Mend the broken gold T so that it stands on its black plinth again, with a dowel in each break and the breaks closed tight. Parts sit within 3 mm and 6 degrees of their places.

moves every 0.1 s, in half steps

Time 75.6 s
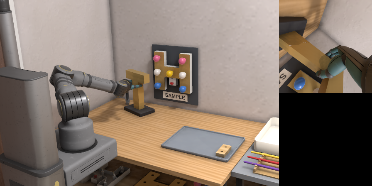C519 R483659730577518562438498578045t511508604i517566605m503566605e407618637

Rt500498500i501502500m500502500
Rt501498500i500502500m500503500
R501498498t501498500i500503500
R492496491t501493500i500509500m500508500
R481492482t501493500i500511500m500510500
R462486467e454484478
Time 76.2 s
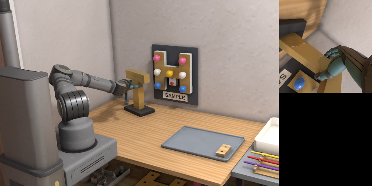C519 R481659729577518562438498578062t512501604i518576605m503576605e406617636

R446482457e439476467
R435482447e431474458
R435482447e434472455
R447486455
R464488468
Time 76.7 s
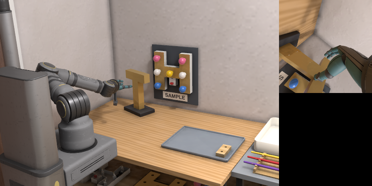C519 R468655718577518562438498578066t512500604i518579605m503579605e393612628

R481494482
R492496491
hold
hold
hold
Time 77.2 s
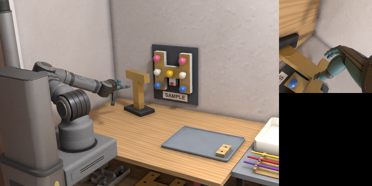C519 R466655717577518562438498578066t512500604i518579605m503579605e390610626

hold
hold
hold
hold
hold
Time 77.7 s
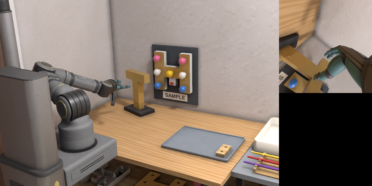C519 R466655717577518562438498578066t512500604i518579605m503579605e390610626

done
